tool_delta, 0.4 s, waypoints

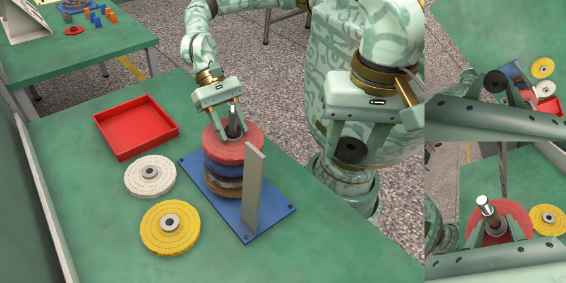R 33 474 517, 37 67 -64, -86 -1 -50, 47. L 196 329 314, 1 100 0, -99 1 16, 45. Base. Camera 675, -2 70 72, 100 4 0

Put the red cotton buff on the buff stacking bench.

R501499498500500500488 L500500499500500500490 B500500500
